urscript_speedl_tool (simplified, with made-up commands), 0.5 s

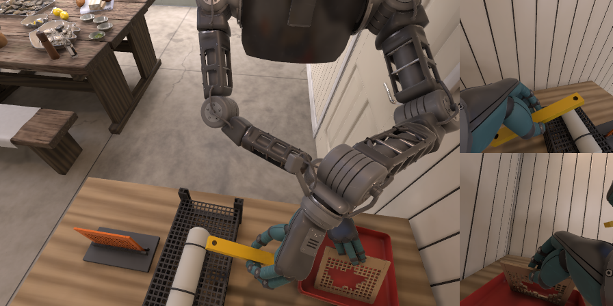R 309 617 146, 40 68 -61, -24 -57 -79, 2, tips 15 37 124, 24 54 126, 6 54 125, -10 43 56. L 44 456 110, -55 83 12, 16 -4 99, 19, tips 15 -30 124, 24 -64 125, 6 -64 125, -11 -42 57. Base. Camera 728, -1 79 61, 100 1 0

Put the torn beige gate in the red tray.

right: speedl(in_tool([-0.014, -0.061, 0.019, 0.01, 0.00, 0.01]), a=5)
right: rq_move(177)
right: set_thumb([-0.001, -0.026, 0.002])
right: set_index([-0.001, 0.028, -0.001])
right: set_middle([0.000, 0.027, 0.002])
right: set_ring([0.000, -0.005, 0.017])
left: speedl(in_tool([0.000, 0.000, 0.000, 0.00, 0.00, 0.00]), a=5)
left: rq_move(245)
left: set_thumb([0.000, 0.000, 0.000])
left: set_index([0.000, 0.000, 0.000])
left: set_middle([0.000, 0.000, 0.000])
left: set_ring([0.000, 0.000, 0.000])
set_base([0.000, 0.000, 0.000])
